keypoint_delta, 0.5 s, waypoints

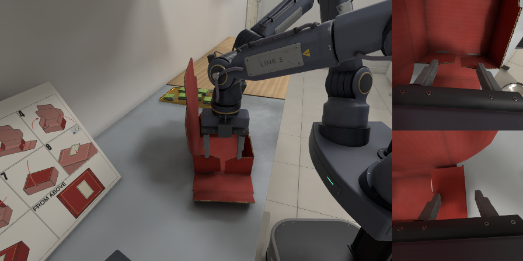R 68 371 739, -38 93 3, 8 0 100, 64. L 62 392 521, -1 100 1, 100 1 -9, 72. Base. Camera 468, -1 53 85, 100 2 0

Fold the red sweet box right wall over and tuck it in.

R521541489460478526456478478 L501512500507499498498501499 B500500500
